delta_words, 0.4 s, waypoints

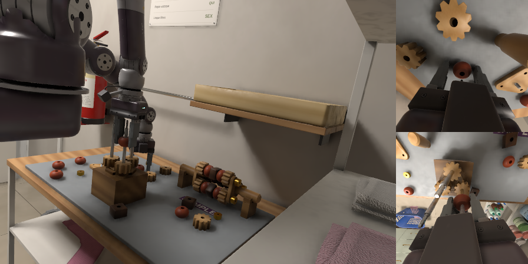R -186 202 759, 0 100 0, 92 0 -40, 39. L -186 378 1028, 0 100 0, -94 0 -33, 60. Base. Camera 405, 3 19 98, 99 -14 0

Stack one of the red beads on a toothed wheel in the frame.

R down 6 away 1 tipaway 0 close 2 L right 0 tipnear 1 B500500500
